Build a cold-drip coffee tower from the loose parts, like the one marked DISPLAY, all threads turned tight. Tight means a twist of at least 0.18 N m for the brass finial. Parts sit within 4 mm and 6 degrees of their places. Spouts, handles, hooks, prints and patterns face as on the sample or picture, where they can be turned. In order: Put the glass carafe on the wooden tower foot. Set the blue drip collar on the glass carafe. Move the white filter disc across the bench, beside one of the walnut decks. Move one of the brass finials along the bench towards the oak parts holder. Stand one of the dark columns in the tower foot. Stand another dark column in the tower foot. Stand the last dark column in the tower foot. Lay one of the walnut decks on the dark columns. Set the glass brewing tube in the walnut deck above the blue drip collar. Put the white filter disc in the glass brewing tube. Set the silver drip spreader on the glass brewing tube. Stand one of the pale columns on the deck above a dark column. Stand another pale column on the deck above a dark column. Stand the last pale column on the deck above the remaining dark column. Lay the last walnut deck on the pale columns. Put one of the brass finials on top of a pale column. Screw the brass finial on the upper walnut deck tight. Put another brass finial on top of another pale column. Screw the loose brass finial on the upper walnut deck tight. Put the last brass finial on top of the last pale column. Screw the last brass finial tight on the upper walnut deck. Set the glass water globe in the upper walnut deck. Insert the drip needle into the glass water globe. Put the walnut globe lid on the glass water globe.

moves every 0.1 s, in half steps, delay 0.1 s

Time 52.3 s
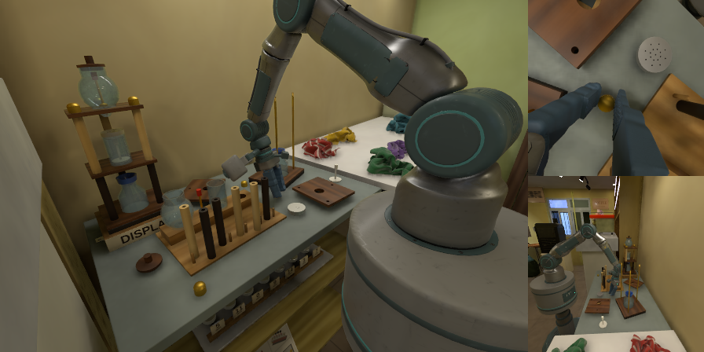C524 R506609444528595486454500411025e524470410

R504506499
R503506497
R501508498
hold
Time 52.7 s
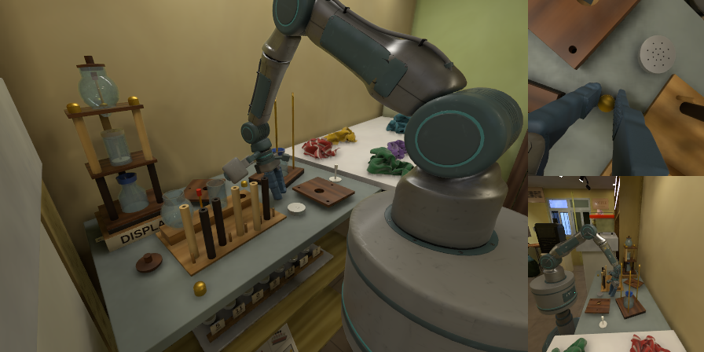C524 R507611444528595486454500411025e523471411

R502498500
hold
hold
hold
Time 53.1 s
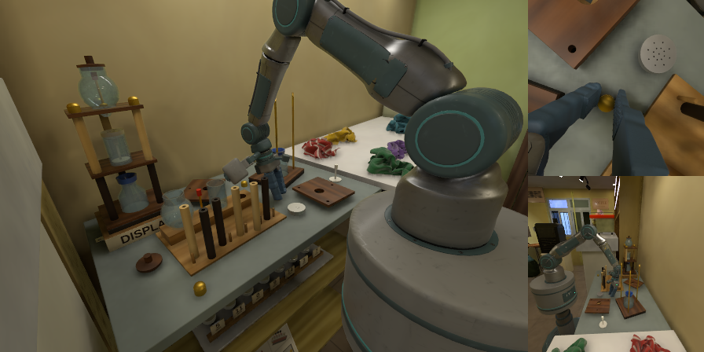C524 R507612444528595486454500411025e523472411

hold
hold
R501496498500500500513
R502498500
R502498500
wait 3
